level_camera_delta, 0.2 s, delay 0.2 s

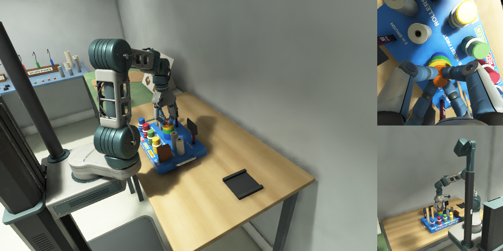R -146 537 911, -1 100 0, -68 0 73, 17, tips 0 -18 155, 18 0 156, 0 18 156, -18 0 156. Base. Camera 676, -4 53 85, 100 8 0

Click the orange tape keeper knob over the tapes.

R500501499499500499507t500496500i504500500m500504500r496500500
